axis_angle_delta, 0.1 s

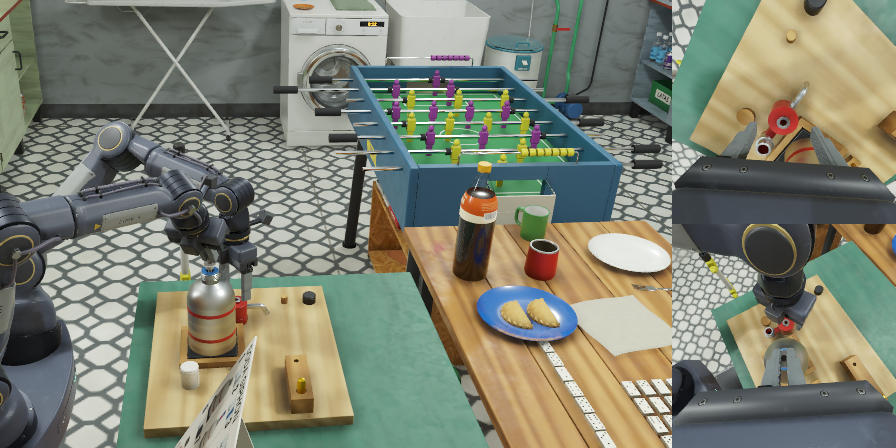R 476 34 257, 22 49 -85, 91 -41 0, 8. L 530 136 117, 0 0 -100, 51 -86 0, 76. Base. Camera 499 -1351 1041, 15 88 -46, 99 -14 5

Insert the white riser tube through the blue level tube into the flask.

right position: 0.0 0.1 0.0; gripper: 0.5
left position: 0.0 0.0 -0.2
base: 0.0 0.0 0.0
